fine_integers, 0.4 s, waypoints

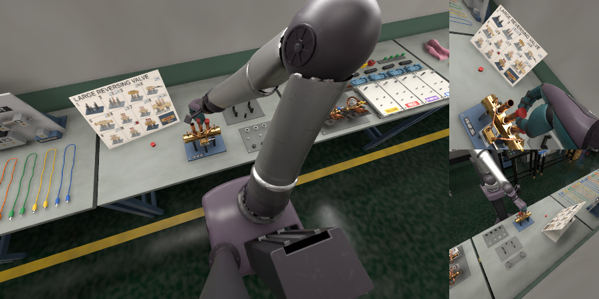R 470 107 229, 3 1 -100, 91 41 3, 15, tips 16 31 124, 23 61 125, 8 60 125, -11 43 56, -22 42 51. Base. Camera 2 135 822, 44 -14 -89, -30 -95 0
46963,10695,22934,16899,26274,358,1486,1564,3068,12388,2340,6059,12537,763,6049,12522,-1052,4256,5556,-2196,4165,5066,0,0,0

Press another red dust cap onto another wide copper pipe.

46936,10718,21541,16800,26234,470,2,1864,6260,10989,2055,4371,11845,568,4444,11715,-1077,4284,5523,-2151,4162,5063,-4,17,1
